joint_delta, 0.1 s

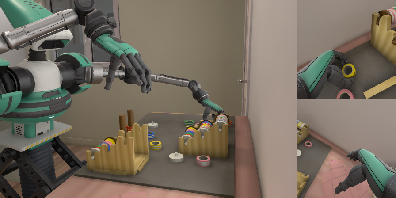R joints 120 50 -82 99 -100 88 -131, 553 -183 1159, 0 0 -100, 100 0 0, 96, tips 15 -12 123, 21 106 124, 4 106 125, -13 107 122, -28 104 102. L joints 89 55 -91 57 106 -43 3, 672 394 878, 1 -30 -95, -100 -6 1, 50, tips 15 -14 124, 24 -78 125, 6 -79 125, -10 -40 66, -21 -39 60. Torso joints 228. Base. Camera 878 -763 1260, -41 89 -20, 91 41 -4

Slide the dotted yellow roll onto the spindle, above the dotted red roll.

L497502500503499504501492t500496500i500505500m500503500r500501499l500500500 B500500500
